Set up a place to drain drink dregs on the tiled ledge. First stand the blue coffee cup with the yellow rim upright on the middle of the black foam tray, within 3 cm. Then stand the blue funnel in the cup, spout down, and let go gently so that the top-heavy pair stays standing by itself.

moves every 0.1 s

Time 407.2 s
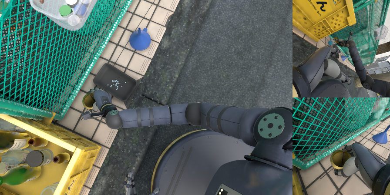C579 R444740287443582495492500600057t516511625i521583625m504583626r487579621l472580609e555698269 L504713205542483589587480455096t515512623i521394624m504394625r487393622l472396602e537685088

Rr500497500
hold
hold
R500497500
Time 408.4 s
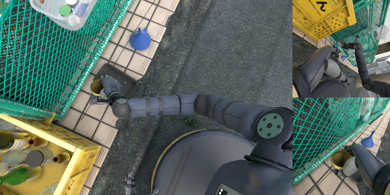C579 R457729302442582504507500600056t516511625i521582626m504582626r487578621l472579609e562698277 L504713205542483589587480455096t515512623i521394624m504394625r487393622l472396602e537685088

R528504533500509500500
R524508528500507500500
R519510522500505500500
R513508515500503500500
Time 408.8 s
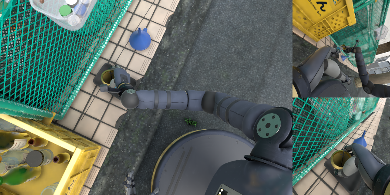C579 R466732313443582509516500599056t516511625i521582626m504582626r487578621l472579609e570699280 L504713205542483589587480455096t515512623i521394624m504394625r487393622l472396602e537685088

R508506510
R503503504
hold
hold
R500503499501500500500
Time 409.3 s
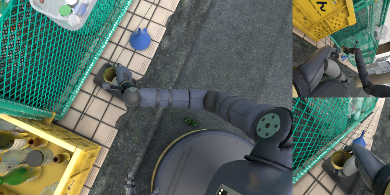C579 R468733315443582509517500599056t516511625i521582626m504582626r487578621l472579609e572699281 L504713205542483589587480455096t515512623i521394624m504394625r487393622l472396602e537685088

R499508499501500499500
R499512499501500499500e498499500
R499513499501500499500
R500510500
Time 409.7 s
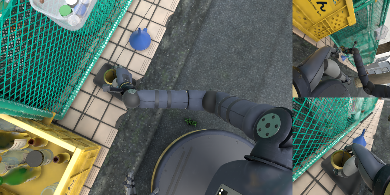C579 R467738315444582511517498599056t516511625i521582626m504582626r487578621l472579609e571699280 L504713205542483589587480455096t515512623i521394624m504394625r487393622l472396602e537684088

R500506500501500500500t499509500i500498500m500495499r501498500
Rt500503500i500499500m500498500r500499500
Rt500499500i500501500m500501500r500501500l500501500
Rt500498500i500502500m500502500r500503500l500503500
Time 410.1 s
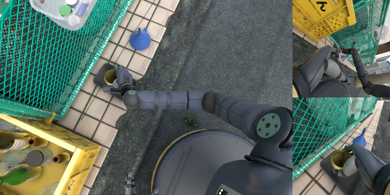C579 R467739315444582511517498599058t516510625i521582626m504582626r487578621l472579609e571699280 L504713205542483589587480455096t515512623i521394624m504394625r487393622l472396602e537685088

Rt500497500i500504500m500504500r500504500l500504500
R500500500t500496500i500505500m500504500r500505500l500505500
Rt500489500i500512500m500512500r500515500l500515497
Rt500487500i500514500m500514500r500518500l500517496
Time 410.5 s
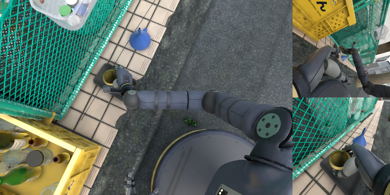C579 R467739315444582511517498599069t516504625i521589626m504588626r487585622l472587609e571699280 L504713205542483589587480455096t515512623i521394624m504394625r487393622l472396602e537685088

Rr500514500
Rm500505499r500507500
hold
hold
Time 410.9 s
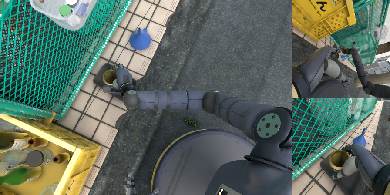C579 R467739315444582511517498599090t516494625i521600626m504599625r487600622l472598606e571699280 L504713205542483589587480455096t515512623i521394624m504394625r487393622l472396602e537685088

R502496499t499498500i500502500m500502500r500502500l500503498
R506492499
R510485498
R514480498
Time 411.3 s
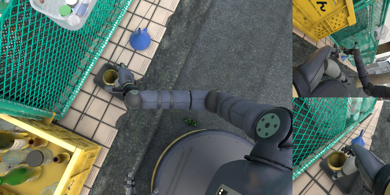C579 R470735314444582511517498599094t515492624i522602626m504601625r487602622l473598606e573700280 L504713205542483589587480455096t515512623i521394624m504394625r487393622l472396602e537685088

R518476500
R521475505t500504500i499497500m500496500r500496500l499495502e520497512
R523480515t500512500i499489500m500488500r500489500l500488504e521495516
R524486526i500489500r500489500l500488503e523493518
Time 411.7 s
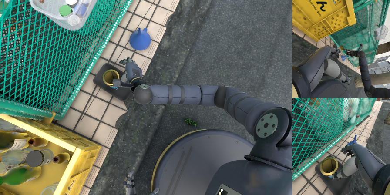C579 R480725318444582512517498599079t515500625i521594626m504594625r487594622l473587610e581699285 L504713205542483589587480455096t515512623i521394624m504394625r487393622l472396602e537685088

R524492536499500501500t500510500i500490500m500488500r500489500l500489500e525490520
R525496544t500511500i500490500m500488500r500489500e525487521
R525499548t500512500i500490500m500488500r500488500l499497498e524486521
R525500549500501501500t500510500i500491500m500488500r500488500l499500499e523485520
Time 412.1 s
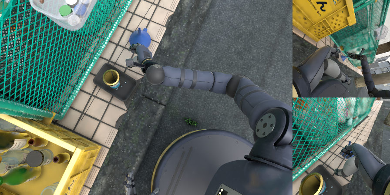C579 R490724337443582511517499599052t515513625i521582626m504579626r487580622l473579609e592694293 L504713205542483589587480455096t515512623i521394624m504394625r487393622l472396602e537685088

R525500549t500509500i500490500m500495500r500495500l499497500e521483519
R526500549t500503500i500494500m500496500r500495500l500497500e520482518
R525499549t500503500i500495500e518482517
R525500548499501501500i500497499m500498499e515483516
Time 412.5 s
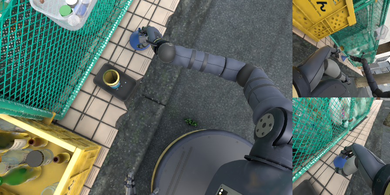C579 R501724358443581511517499598040t515519625i521574626m504574625r487574622l472576609e601686301 L504713205542483589587480455096t515512623i521394624m504394625r487393622l472396602e537684088

R522499543t501507499i500495499m500497499
R519500536t500501500i500500499m499500500
R514500526i500502500m500501501
R509500516
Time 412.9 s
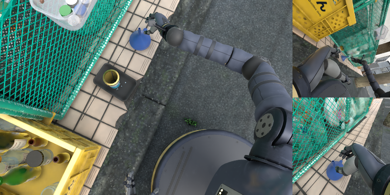C579 R509724372442581511518500598037t515521625i521573625m504573625r487574622l473576609e604681306 L504713205542483589587480455096t515512623i521394624m504394625r487393622l472396602e537685088

R504499508t500499500
hold
R500500500
hold
R500501500
R497505500
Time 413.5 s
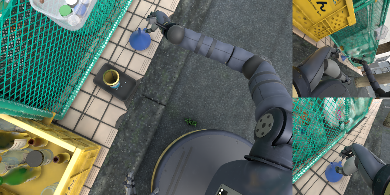C579 R509724373442581511518500598038t515520625i521573625m504574626r487574622l473576609e605680307 L504713205542483589587480455096t515512623i521394624m504394625r487393622l472396602e537685088

R492509500
R487516501
R484520502t500505500i500497500m500495500r500495500l500496500
R483523502i500496500m500494500r500494500l500495500
